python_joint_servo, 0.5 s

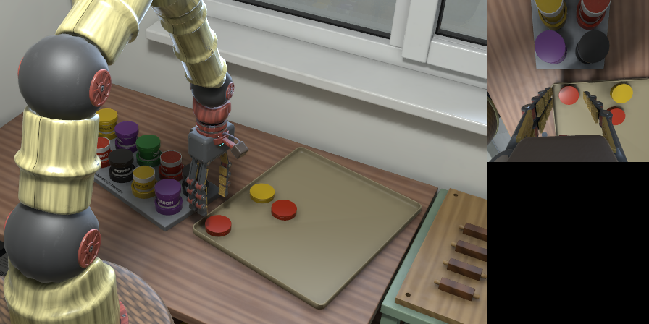R joints -22 20 39 92 1 30 -73, 518 204 85, -2 0 -100, 100 8 -2, 68. Torso joints 282. Base. Camera -318 -705 1117, 57 56 -60, 71 -70 2
arm.servo_j([-0.392, 0.342, 0.684, 1.601, 0.013, 0.524, -1.271])
arm.gripper.move(0.068)
torso.move(0.282)
base.move(0.000, 0.000, 0.000)

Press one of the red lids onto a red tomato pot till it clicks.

arm.servo_j([-0.359, 0.399, 0.716, 1.579, -0.007, 0.457, -1.285])
